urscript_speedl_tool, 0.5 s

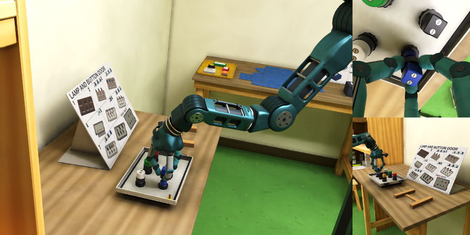R 21 613 921, 1 100 0, 96 -1 -28, 22, tips 0 -19 152, 17 10 152, -17 10 151. Base. Camera 696, 4 42 91, 100 -9 0

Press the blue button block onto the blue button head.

speedl(in_tool([-0.003, -0.002, 0.011, 0.02, 0.05, 0.02]), a=5)
rq_move(243)
set_thumb([0.000, -0.014, 0.011])
set_index([0.015, 0.007, 0.015])
set_middle([-0.015, 0.008, 0.015])
set_base([0.000, 0.000, 0.000])
